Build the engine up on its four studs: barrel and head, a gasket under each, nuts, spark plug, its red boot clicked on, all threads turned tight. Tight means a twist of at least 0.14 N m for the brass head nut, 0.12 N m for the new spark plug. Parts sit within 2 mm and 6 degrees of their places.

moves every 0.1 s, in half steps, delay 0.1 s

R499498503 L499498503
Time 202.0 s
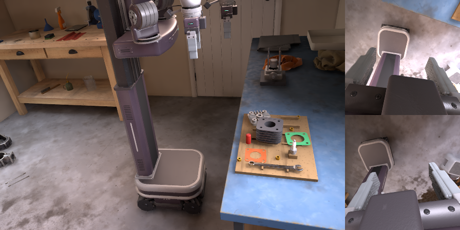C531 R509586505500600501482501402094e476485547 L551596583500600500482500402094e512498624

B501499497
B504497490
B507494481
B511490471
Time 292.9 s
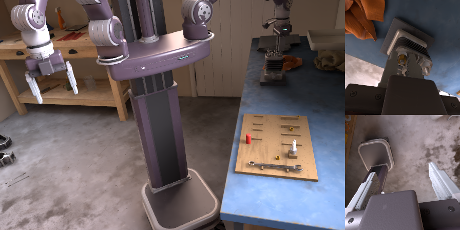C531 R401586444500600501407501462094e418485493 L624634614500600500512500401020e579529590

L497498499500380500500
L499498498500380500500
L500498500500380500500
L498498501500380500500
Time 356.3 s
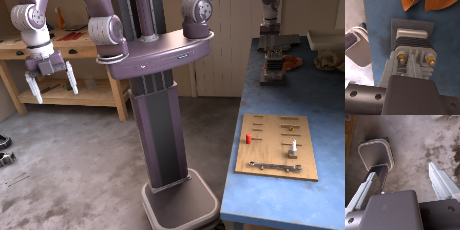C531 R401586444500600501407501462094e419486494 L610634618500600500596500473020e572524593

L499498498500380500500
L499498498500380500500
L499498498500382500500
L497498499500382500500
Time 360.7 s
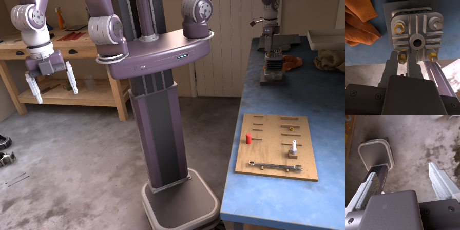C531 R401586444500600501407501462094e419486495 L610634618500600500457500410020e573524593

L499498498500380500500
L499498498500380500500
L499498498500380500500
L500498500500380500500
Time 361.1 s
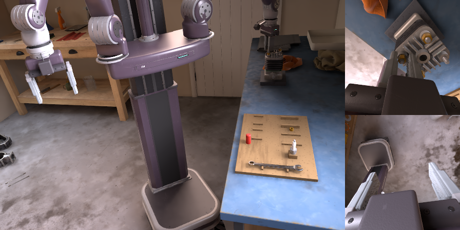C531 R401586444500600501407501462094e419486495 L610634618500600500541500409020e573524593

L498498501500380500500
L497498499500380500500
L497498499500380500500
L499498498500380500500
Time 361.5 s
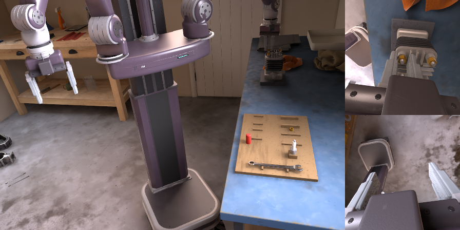C531 R401586444500600501407501462094e419486495 L610634618500600500596500473020e573524593

L499498498500380500500
L499498498502382499500
L498498501502382499500
L497498499500380500500
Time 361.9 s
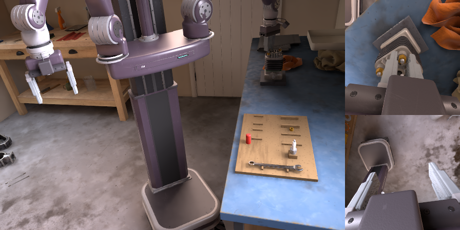C531 R401586444500600501407501462094e419486495 L610634618500600500583500556020e573524593

L497498499500396500480
L499498498500476500500
L499498498500564500500
L499498498499608498500
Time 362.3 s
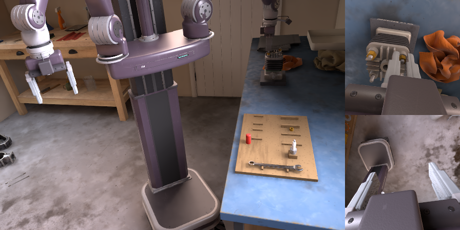C531 R401586444500600501407501462094e419486495 L610634618500600500536500593013e572524593

L499498498499618498500
L499498498500618500500
L499498498500618500500
L499498498500618500500
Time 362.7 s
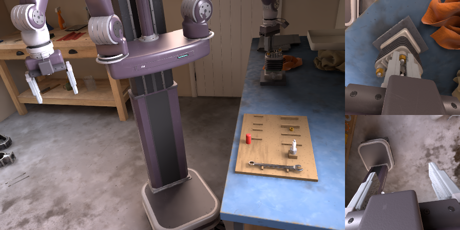C531 R401586444500600501407501462094e419486495 L610634618500600500593500537013e572524593

L499498498500618500500
L499498498500618500500
L499498498500618500500
L499498498500618500500
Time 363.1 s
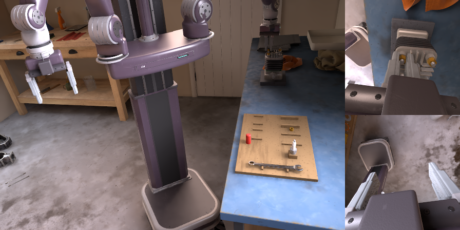C531 R401586444500600501407501462094e419486495 L610634618500600500589500454013e572524593

L499498498500618500500
L499498498500618500500
L499498498500618500500
L497498499500618500500
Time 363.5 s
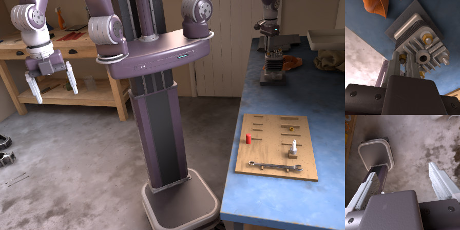C531 R401586444500600501407501462094e419486495 L610634618500600500523500403013e572524593

L497498499500610500500
L497498499500570500500
hold
L499498498500504500500
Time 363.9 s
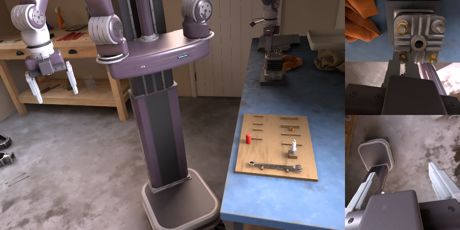C531 R401586444500600501407501462094e419486495 L610634618500600500452500412013e572524593

hold
L499498498500506500500
L497498499500540500500
L497498499500578500500
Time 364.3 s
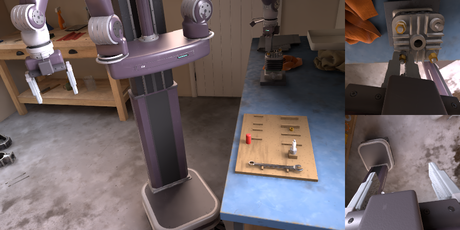C531 R401586444500600501407501462094e419486495 L610634618500600500449500414013e572524593

L497498499500596500500
L497498499500594500500
L497498499500560500500
L499498498500524500500
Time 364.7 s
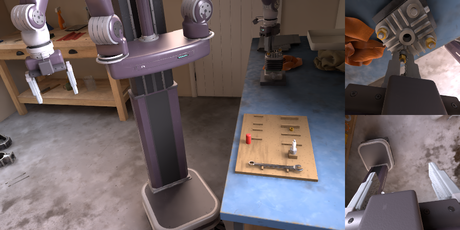C531 R401586444500600501407501462094e419486495 L610634618500600500409500458014e572524593

hold
hold
L499498498500502500510
L499498498500500500507
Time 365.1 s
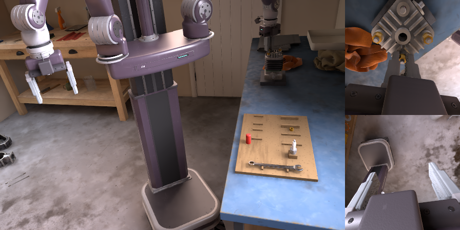C531 R401586444500600501407501462094e419486495 L610634618500600500405500468014e572524593

hold
hold
L497494499
L497468497
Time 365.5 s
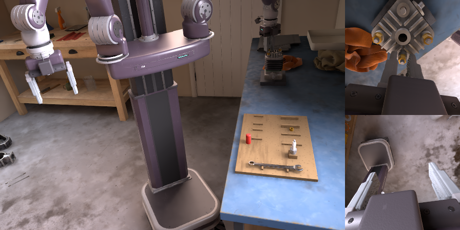C531 R401586444500600501407501462094e419486495 L610634618500600500405500468021e572524593

L497444486500490500513
L493452445500456500500
L488476400500422500500
L488494375500408500500
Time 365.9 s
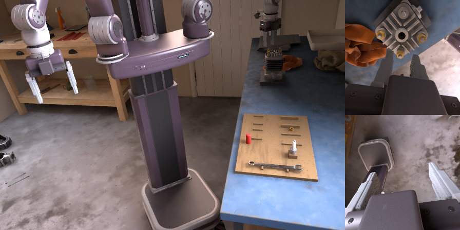C531 R401586444500600501407500462094e419486495 L610626614500600500410500456034e570517589

L488504369498406501500
Re500502500 L488516369498414501500e517482433
L487524371498422501500
L487530371498432501500
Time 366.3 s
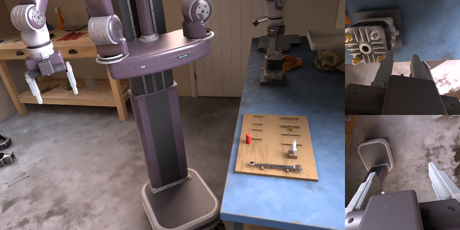C531 R401586443500600501407501462094e419486495 L607627587500600501456501410034e571511574

L487532371498438501500
L485534372497442499500
L487536373497442499500
L487536373498442501500
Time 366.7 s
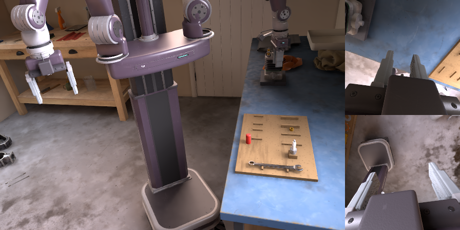C531 R401586444500600501407500462094e419486495 L604634561500600501501501400034e575513558

L487536373498442501500
L487536373497442499500
L487536373497442499500
L487536373497442499500
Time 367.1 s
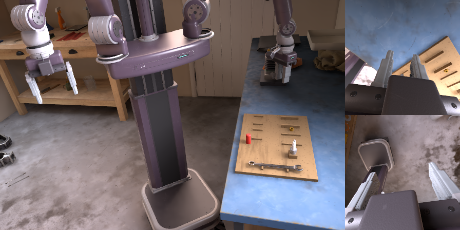C531 R401586443500600501407500462094e419486495 L601642534500600501542501409034e577519540

L487536373497442499500
L487534373497442499500
L488536375497442499500
L488546388497440499500
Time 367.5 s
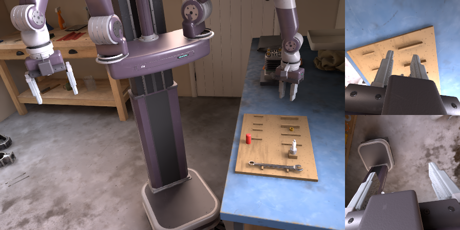C531 R401586443500600501407501462094e419486495 L598649508500600501576500435034e575527521

L491556403497438499500
L493556431498444501500
L495550455497454499500
L498532477497472499500
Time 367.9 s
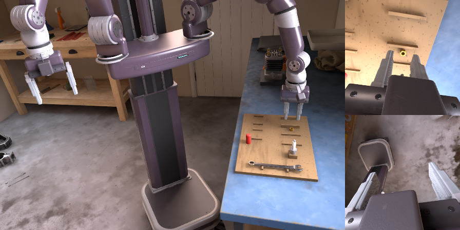C531 R401586443500600501407501462094e419486495 L596660487500600501596501472034e572540507

L499512492
hold
hold
hold
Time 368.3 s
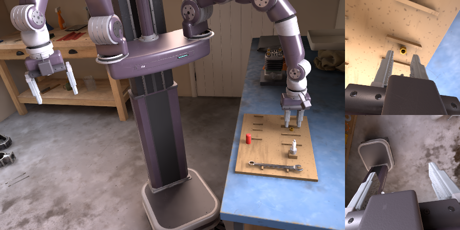C531 R401586443500600501407501462094e419486495 L596664484500600500599500484034e572545505

hold
hold
L499498504
hold
hold
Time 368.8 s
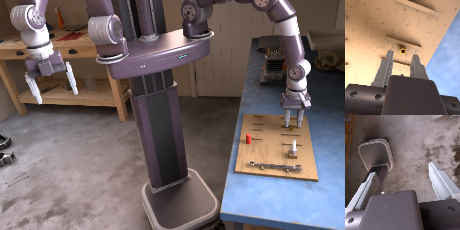C531 R401586443500600501407501462094e419486495 L596664485500600500599500484034e572545506

hold
L500500500500500500490
hold
hold
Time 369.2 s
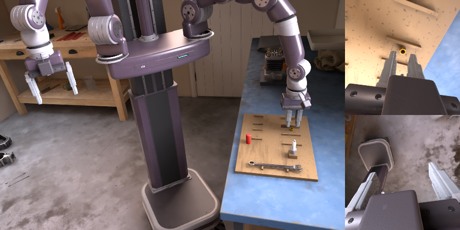C531 R401586443500600501407501462094e419486495 L596664484500600500599500484024e572545506

hold
L500504500500490500500
L501518496500472500500
L501526496500468500500
L499528498500480500500
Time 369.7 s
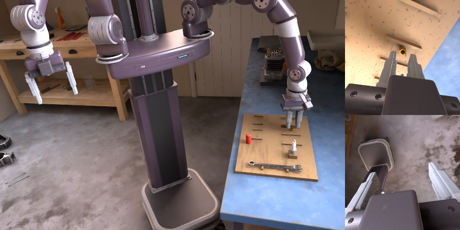C531 R401586443500600501407501462094e419486495 L596666484500600500600500493024e572547505

L500520500
L499508503499498498500
L499500503499500498476
hold
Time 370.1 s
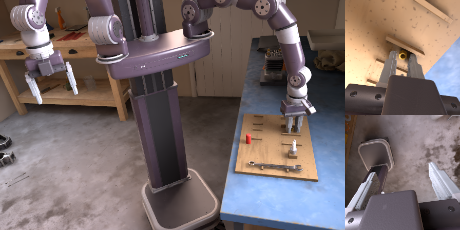C531 R401586443500600501407501462094e419486495 L596671483500600500600500502024e572551505

hold
hold
hold
hold
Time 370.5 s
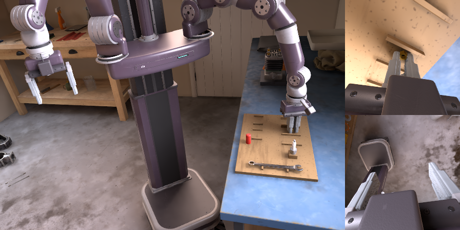C531 R401586443500600501407501462094e419486495 L596671483500600500600500502012e572551505

L499466503
L501432508500498500500
L504408530500488500500
L509406561501476502500
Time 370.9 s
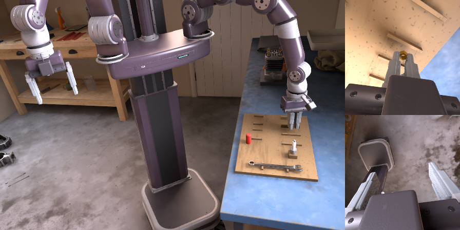C531 R401586443500600501407501462094e419486495 L597664484501600500600499502012e572545505

L516420594501464502500
L522440617501456502500
L524450627503450501500
L526452629503450501500
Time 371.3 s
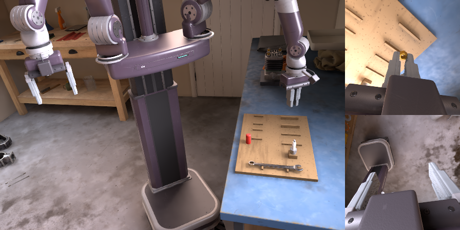C531 R401586443500600501407501462094e419486495 L600648501500600499597500526012e574528518

L524454629502450499500
L522454630502450499500
L522452630503450501500
L524452629503450501500
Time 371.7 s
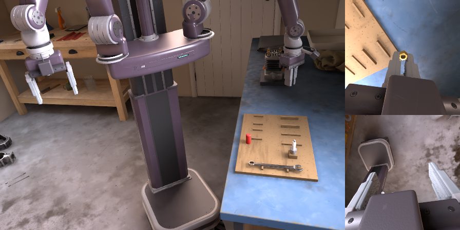C531 R401586443500600501407501462094e419486495 L606638527501600499581500558012e576518537

L524454629502450499500
L524454629502448499500
L524458629503446501500
L524466627503446501500
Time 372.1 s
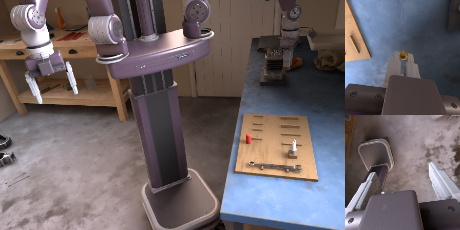C531 R401586444500600501407501462094e419486495 L612629554501600499555501583012e575512555

L523480626502444499500
L522492624502440499500
L523502621502438499500
L521510615503440501500
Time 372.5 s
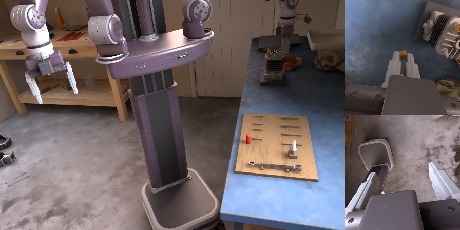C531 R401586444500600501407501462094e419486495 L617624580500600499517501598012e575513570

L518518593502458499500
L512524570502478499500
L507516538504490499500
hold
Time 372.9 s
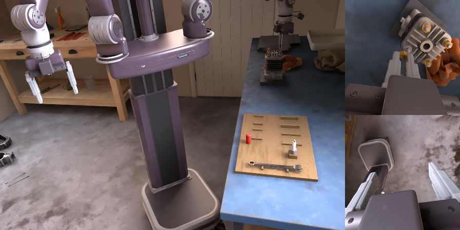C531 R401586444500600501407501462094e419486495 L622628600500600499487501599012e577520581

hold
hold
hold
L498498501
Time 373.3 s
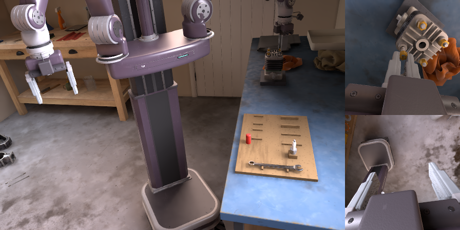C531 R401586444500600501407501462094e419486495 L622629601500600501485500599012e578521582

L498500501
L497504499
L497508499
L497512499
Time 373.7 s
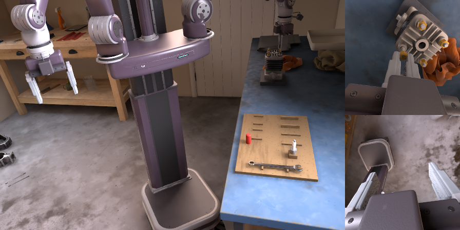C531 R401586444500600501407501462094e419486495 L622629601500600500485500599012e578522582

L498514501
L498516501
L500512500
hold
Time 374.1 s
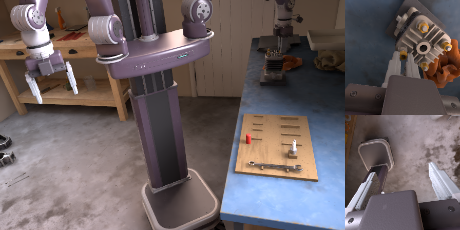C531 R401586444500600501407501462094e419486495 L622632601500600500485500599012e579524582

L498500501
hold
hold
L499500496500550500500
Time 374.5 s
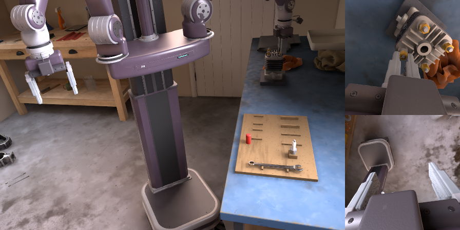C531 R401586444500600501407501462094e419486495 L622633601500600500485500599012e579524582

L498500494500598500500
L495500493500620500500
L495500493500622500500
L494500494498624501500
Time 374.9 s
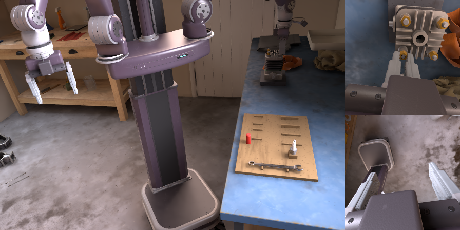C531 R401586443500600501407501462094e419486495 L622633600501600501549499587012e579524582

L492500494498624501500
L490500497500622500500
L489500500500622500500
L490500501500622500500
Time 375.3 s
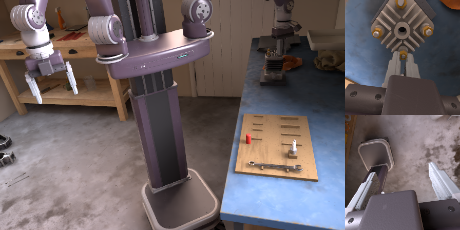C531 R401586444500600501407501462094e419486495 L620633599501600500599499517012e578523581

L491500503500622500500
L491500505500622500500
L492500507500624500500
L493500509502624499500
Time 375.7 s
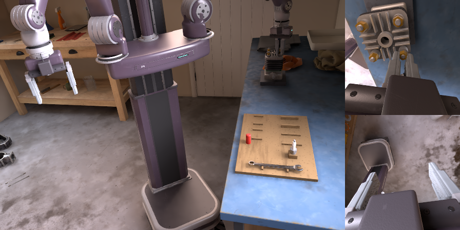C531 R401586444500600501407501462094e419486495 L618633599501600499575499434012e577522582

L495500510502622499500
L497500510503622501500
L500500511503622501500
L501500510502622499500
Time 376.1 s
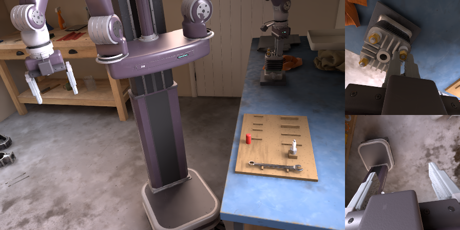C531 R401586444500600501407501462094e419486495 L617633601500600500496500400012e577522583

L503500509502622499500
L505500509502622499500
L506500506500620500500
L508500504500620500500
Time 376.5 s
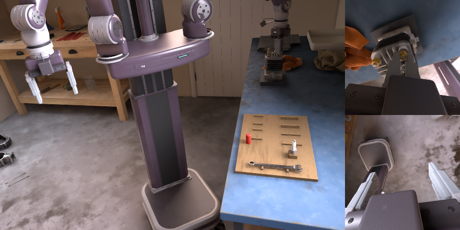C531 R401586444500600501407501462094e419486495 L618633603500600500420500440012e577523584

L508500504501622497500
L509500501501622497500
L508500499500620500500
L508498497500620500500
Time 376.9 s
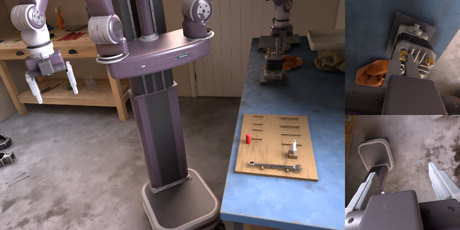C531 R401586444500600501407501462094e419486495 L620633603500600500403500524012e578524584

L507498495499614498500
L503498497499574498500
hold
hold
